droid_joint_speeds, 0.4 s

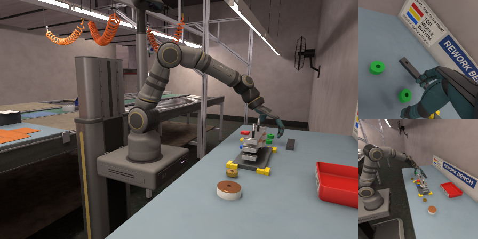R joints -3 17 32 102 -47 39 63, 502 215 41, 0 0 -100, 100 0 0, 59, tips 13 3 105, 18 74 106, 3 75 106. Torso joints 425. Base. Camera 582 -698 258, -45 87 -19, 89 46 0

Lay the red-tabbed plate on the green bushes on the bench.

[0.48, -0.55, 0.00, 0.10, 0.89, 0.06, -1.00, 0.00, 0.000, -0.015, -0.002, -0.002, 0.018, -0.001, 0.000, 0.017, 0.000, 0.000, 0.000, 0.000, 0.000]
